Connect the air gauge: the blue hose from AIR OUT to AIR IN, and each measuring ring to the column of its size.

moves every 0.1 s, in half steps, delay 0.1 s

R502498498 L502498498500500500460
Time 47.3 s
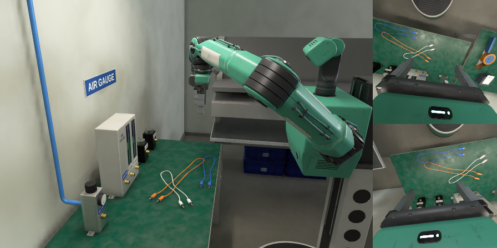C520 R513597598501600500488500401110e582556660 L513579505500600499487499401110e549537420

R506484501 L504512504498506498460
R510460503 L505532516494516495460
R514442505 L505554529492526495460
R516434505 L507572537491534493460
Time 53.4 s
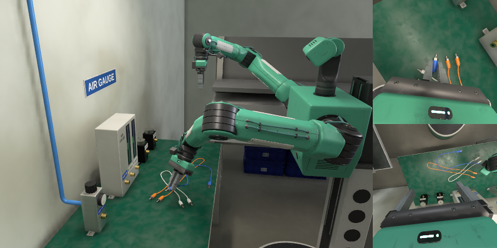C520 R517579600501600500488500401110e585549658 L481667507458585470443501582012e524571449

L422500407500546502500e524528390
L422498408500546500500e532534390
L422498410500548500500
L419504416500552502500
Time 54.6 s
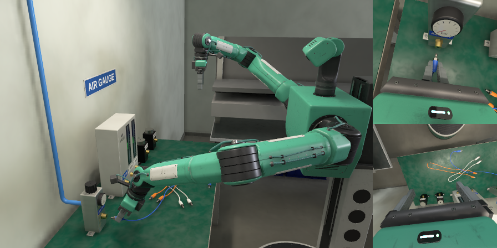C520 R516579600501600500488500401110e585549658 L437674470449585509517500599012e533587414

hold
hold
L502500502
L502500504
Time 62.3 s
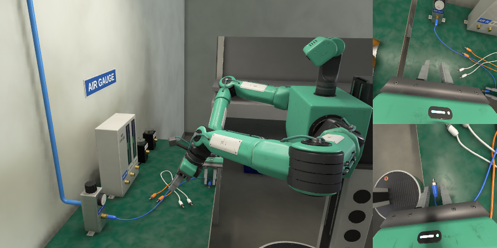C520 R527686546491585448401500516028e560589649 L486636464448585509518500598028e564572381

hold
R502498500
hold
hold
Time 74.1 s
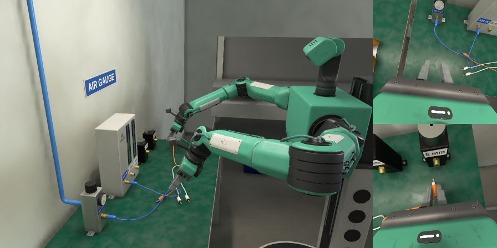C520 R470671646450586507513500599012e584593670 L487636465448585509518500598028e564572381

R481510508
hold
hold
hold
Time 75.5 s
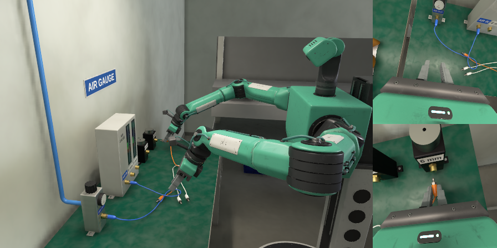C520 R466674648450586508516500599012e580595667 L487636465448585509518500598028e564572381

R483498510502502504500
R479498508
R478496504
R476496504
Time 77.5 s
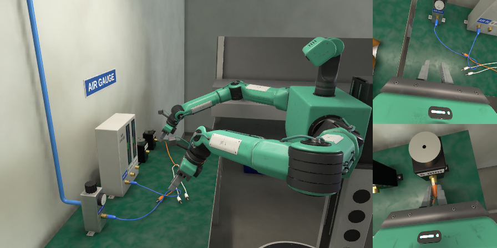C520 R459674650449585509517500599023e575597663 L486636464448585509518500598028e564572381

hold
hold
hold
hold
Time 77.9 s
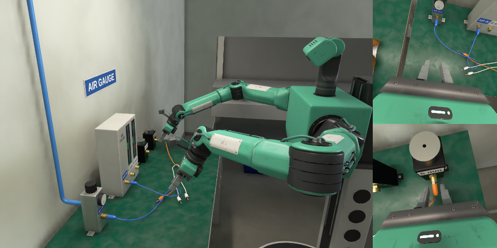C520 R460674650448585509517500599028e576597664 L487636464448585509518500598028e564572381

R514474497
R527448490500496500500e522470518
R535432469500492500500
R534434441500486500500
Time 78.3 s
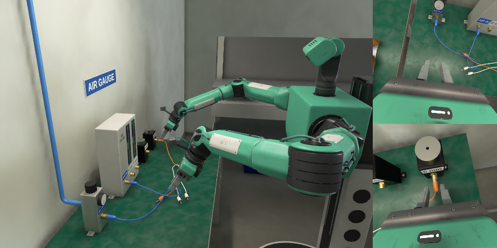C520 R463666648448585508515500599028e578594666 L486636465448585509518500598028e564572381

R518458409500478500500
R504486386500472500500
R498500373500470500500e462496472
R498502373500470500500
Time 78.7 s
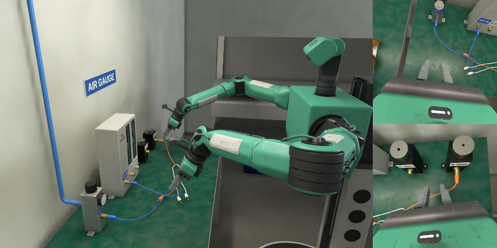C520 R466660627447585499498500600028e579590667 L487636464448585509518500598028e564572381

R498500373500470500500
R500502373500470500500
R497504375500470500500e448504453
R497504375498470500500e450502451
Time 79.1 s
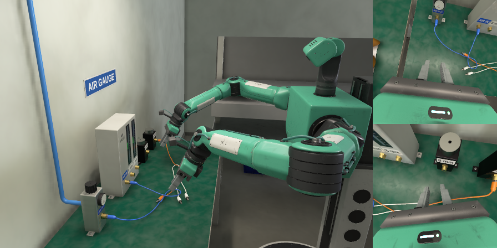C520 R465660599449585487475499597028e570590659 L487636464448585509518500598028e564572381

R499502375498472500500e447506445
R499504377500472500500e451510443
R499502377500470500500e450508437
R499504375500468500500
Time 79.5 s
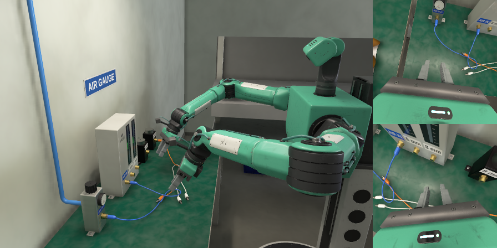C520 R465662572453585476454500589028e559590648 L487637464448585509518500598028e564572381

R500502373500468502500
R501510380500466502500
R501510380500462500500
R501514378498460500500
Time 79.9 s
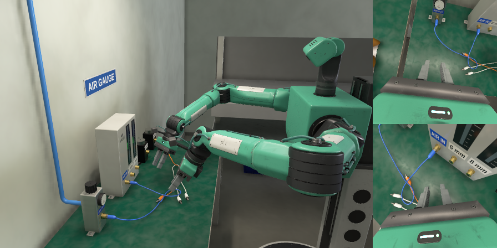C520 R464663544461585465433499574028e549594633 L487636464448585509518500598028e564572381

R501520380498462500500
R501526384500466502500
R501532402500478502500
R501538422500488500500
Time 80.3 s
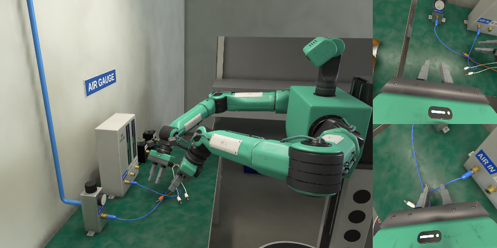C520 R464669518472585456416500554028e541602614 L486636464448585509518500598028e564572381

R500540452500492500500
R500536476500494502500
R501522492
hold
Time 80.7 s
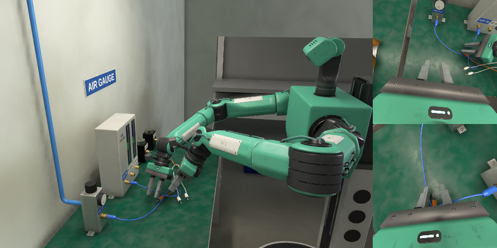C520 R464677508474585454413500549028e539609602 L486636464448585509518500598028e564572381

hold
hold
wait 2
R504496504
hold
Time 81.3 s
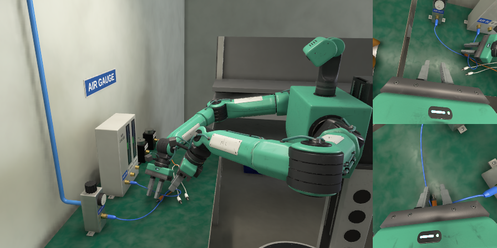C520 R464678508474585454413499549028e539609601 L486636464448585509518500598028e564572381

hold
R502498502
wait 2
R498516498498500500500
R493534493
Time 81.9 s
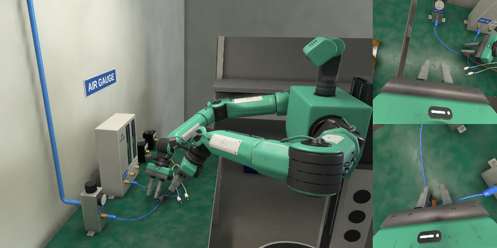C520 R464678508474585454413499549028e539609602 L486636464448585509518500598028e564572381

R495538493
R498528498
R510516501
R520502504e499498506
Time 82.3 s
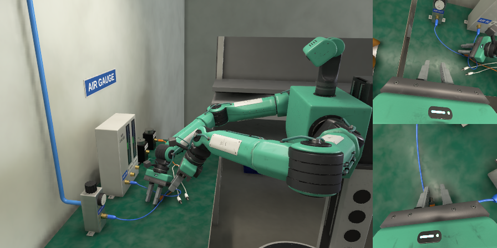C520 R462685507474585453413500549028e540614598 L486636464448585509518500598028e564572381

R523498512e501494516
R522498522e504494526
R521498532e505496533
R523498536e507498537
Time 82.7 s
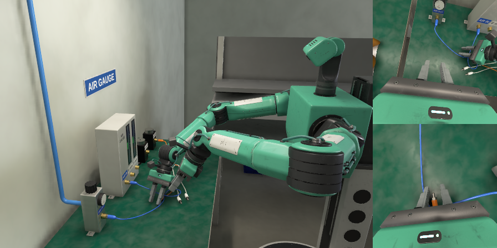C520 R466686509474584453413500549028e540613603 L487636464448585509518500598028e564571381

R521498534e507498533
R517498530
R510498517
R505498507
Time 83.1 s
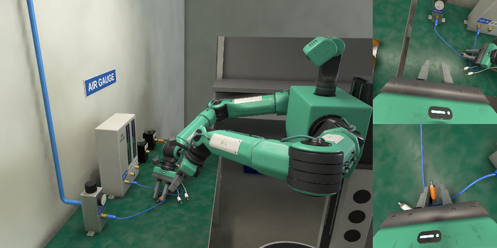C520 R470686516474584453413500549028e542611611 L486636464448585509518500598028e564571381

hold
R504498502500498500490
R504498502500500500490
R502498502500500500490
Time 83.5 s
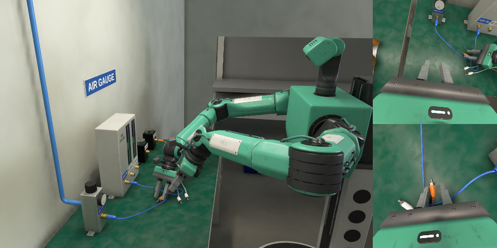C520 R470686517474585453412500548024e542611612 L486636464448585509518500598028e564571381

R502498500500500500491
R502498500500500500493
R502498500500500500494
R502498500500500500494
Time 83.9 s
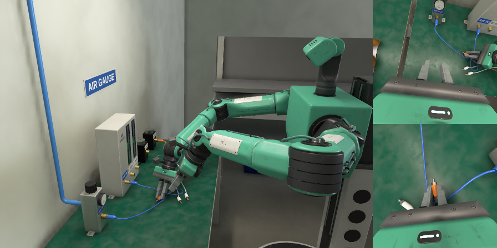C520 R470686517474585453413500549012e542611612 L486636464448585509518500598028e564571381

R502498500500500500494
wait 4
R502498500
hold
hold
hold
R502474500500508500500
R500448504500520500500
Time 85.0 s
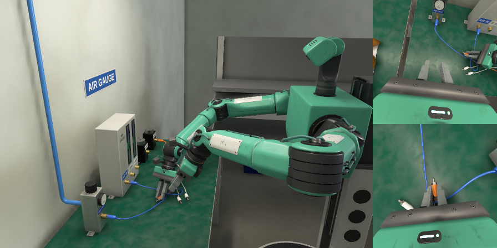C520 R470685517474585454413500549012e542611611 L486636464448585509518500598028e564571381

R497430516500532500500
R494426526500540500500
R489442533500544500500
R484462541498550500500
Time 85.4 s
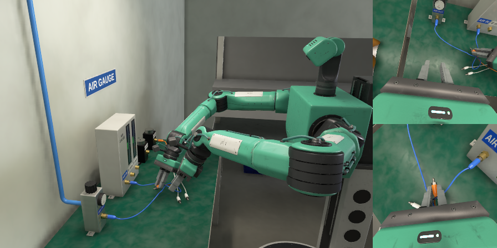C520 R469671520463585462428500570012e541600615 L487636464448585509518500598028e564571381

R482478547498552500500
R481486552500550500500e500480502
R479492554500550500500e497484494
R477500556500552500500
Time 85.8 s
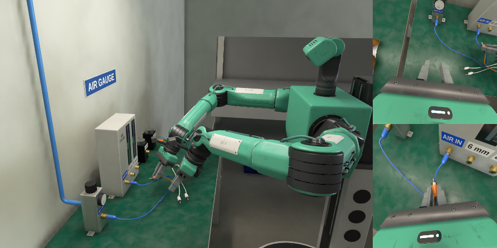C520 R464667531452585478460501591012e542594617 L486636464448585509518500598028e564572381

R473504550500550500500
R470510545500548500500
R462516541500544500500
R455522536500538500500
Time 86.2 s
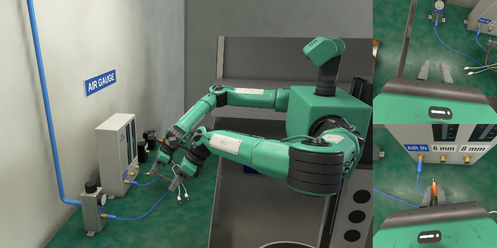C520 R457669541447585497496501600012e541593615 L487636464448585509518500598028e564572381

R458522524500528500500
R468518515502520500500
R483508507
R498500502500504502500
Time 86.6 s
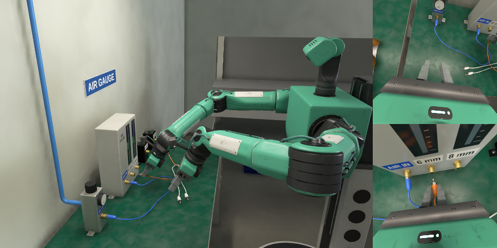C520 R449674546448585508516500599012e539598607 L486636464448585509518500598028e564572381

hold
hold
hold
R494500501
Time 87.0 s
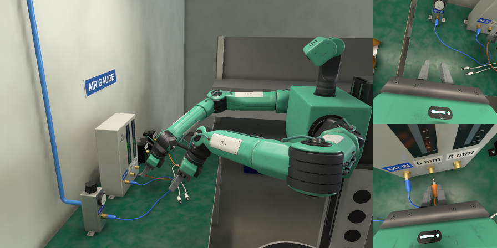C520 R448674546448585508517500599012e539598606 L487636464448585509518500598028e564572381

R488500501500498500500
R484498501
R482496504
R477498506
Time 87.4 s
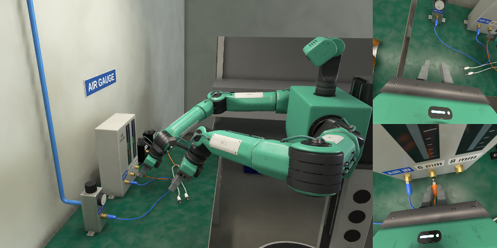C520 R445674546448585508516500599012e539599604 L486636464448585509518500598028e564572381

R473498506500500500500
R469498507
R465500509
hold
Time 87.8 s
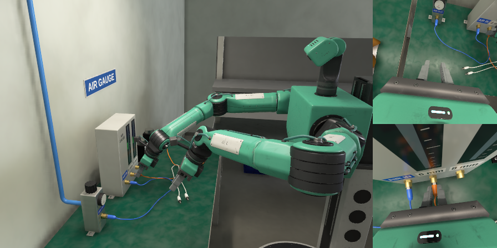C520 R442674546450586509516500599012e538601600 L487636464448585509518500598028e564572381

hold
hold
R485498507
R496498504
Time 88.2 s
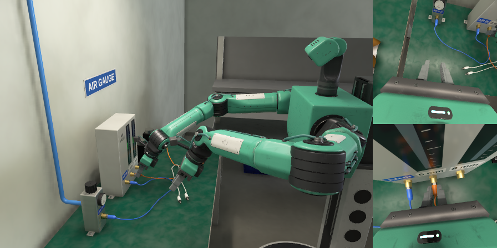C520 R442674546451587508516500599012e538602599 L487636464448585509518500598028e564572381

R502498502
R506498501
hold
hold
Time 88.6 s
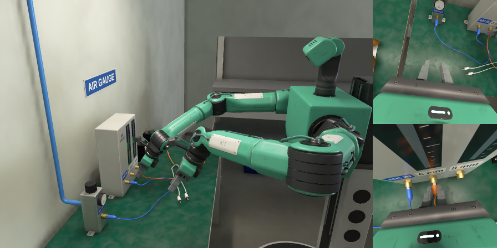C520 R442674546448585508516500599012e538600602 L486636464448585509518500598028e564572381

R506496501
hold
R506496501500500500516
hold
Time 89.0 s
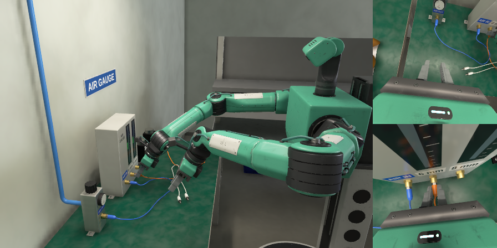C520 R442674546448585508516500599012e538600602 L486636464448585509518500598028e564572381

hold
hold
R502500502
hold
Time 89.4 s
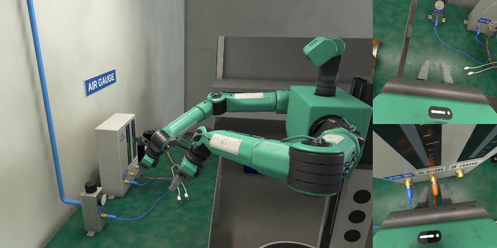C520 R443674546448585508516500599028e538600602 L487636464448585509518500598028e564572381

hold
hold
R516472499500496500500e501478510
R531446495500490500500
R543436488500482502500
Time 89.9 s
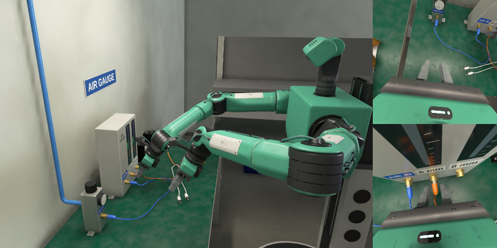C520 R444672546448585508515500599028e538598604 L486636464448585509518500598028e564572381

R554444477500472500500
R553462473500458500500
R547482468500446500500
R545498468500444498500
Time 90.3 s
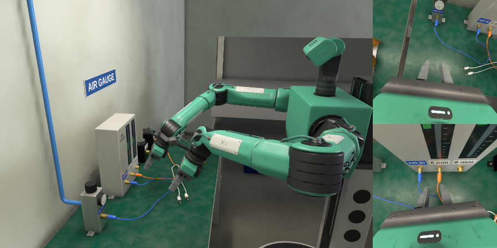C520 R454661541447585496493500600028e541590614 L487636464448585509518500598028e564572381

R549502464500442498500
R552504461498442500500
R552506463498442500500
R553508465500442500500e505516514
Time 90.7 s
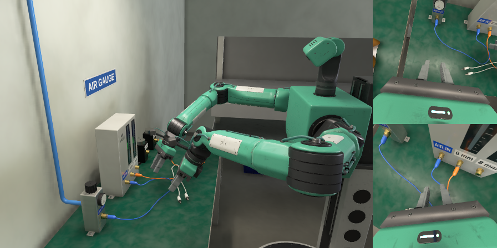C520 R464661533454585475452500587028e543591621 L486636464448585509518500598028e564572381

R553506465500442500500e503516508
R549506466500442500500
R547510470500442500500
R545514474500442500500
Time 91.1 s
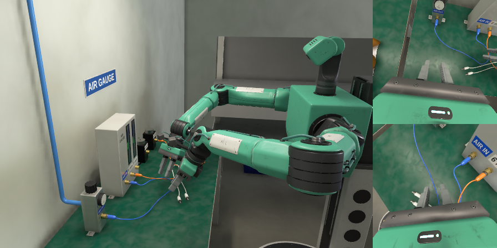C520 R475663525469585457419500559028e545595624 L487636464448585509518500598028e564571381

R542514476500442500500
R538514477500442500500
R538520479500444500500
R540536480500448500500
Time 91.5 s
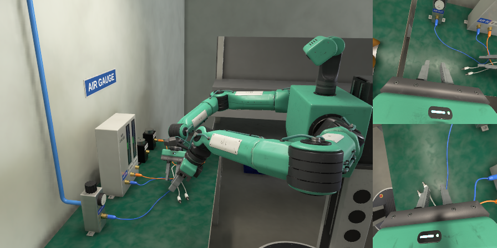C520 R484666520490585448402500518028e544603622 L486636464448585509518500598028e564571381

R540550480500454500500
R528548484500466500500
R513538493500476500500
R506522501500486500500
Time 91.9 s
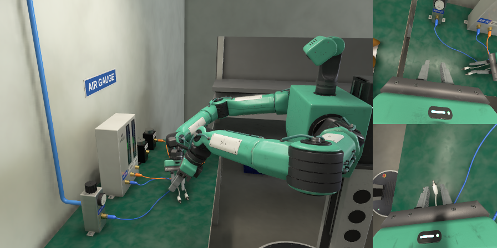C520 R491676515508585448401500485028e544612617 L486636464448585509518500598028e564571381

hold
R502498502
hold
R502500502
R502510502
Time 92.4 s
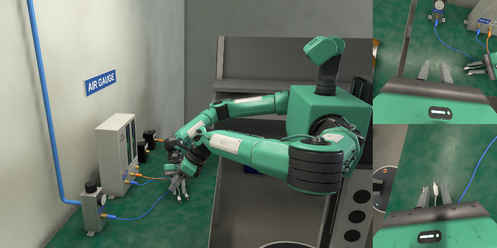C520 R492679515512585448402500478028e544614615 L487636464448585509518500598028e564571381

R502522502
R502526500
R502522500
R502514500
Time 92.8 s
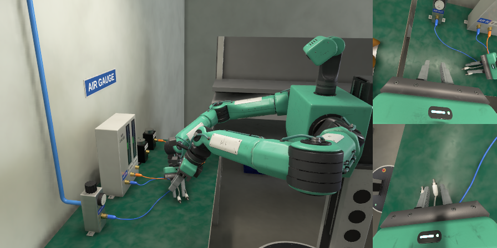C520 R492683515512585449402501479028e544616614 L486636464448585509518500598028e564571381

R502508502
R502504502
hold
hold
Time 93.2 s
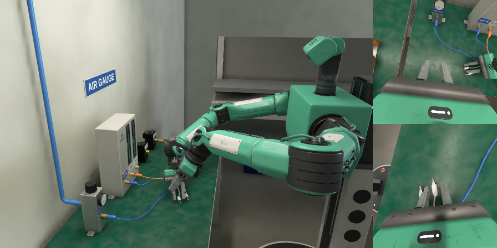C520 R492686515512585449402500479028e544618614 L487636464448585509518500598028e564571381

R502496500500500502472
hold
hold
hold
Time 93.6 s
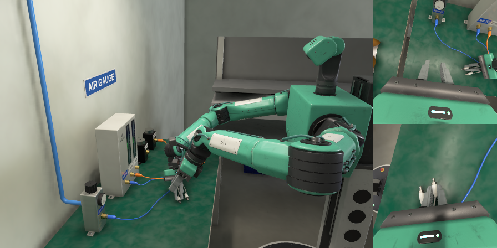C520 R492685515511585449402500479012e544618614 L486636464448585509518500598028e564571381

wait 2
R504470502498508500500
R501440508498518500500
R496422526500528500500
R492422545500538500500
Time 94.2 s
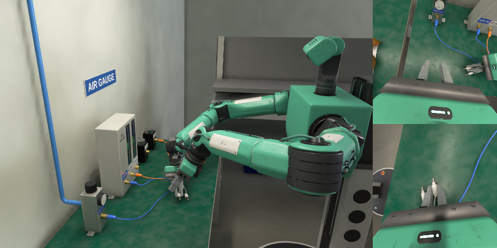C520 R492679515508585447401500485012e544614617 L486636464448585509518500598028e564571381

R486442565500548500500
R481466581498556500500e526456569
R475484594498558500500
R475494602500558500500
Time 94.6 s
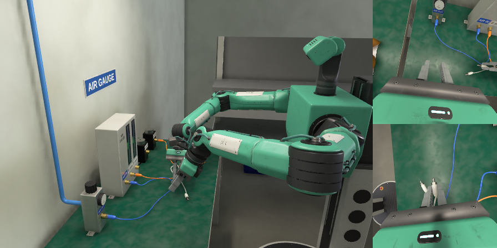C520 R488667529489585448402500520012e549603632 L487636464448585509518500598028e564571381

R476498606500556500500
R476498610500558500500
R476498610500558498500
R476498608500558500500e531482539
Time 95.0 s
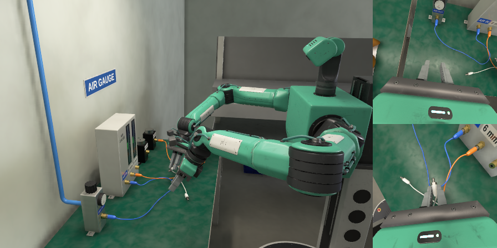C520 R482667552468585458420500560012e558597646 L487636464448585509518500598028e564572381

R476500610500558500500 Le498502500
R476498608500558500500
R476498606500558500500
R477504600500556500500
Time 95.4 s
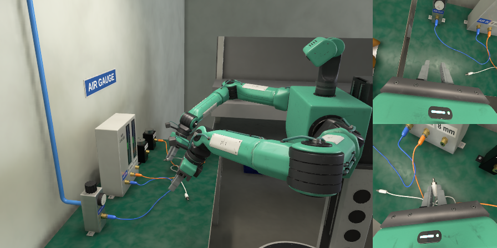C520 R476666576453585475454500589012e565594654 L486636464448585509518500598028e564572381

R473504592500558500500
R470508582500556500500
R461514573502546500500
R454520564502536500500
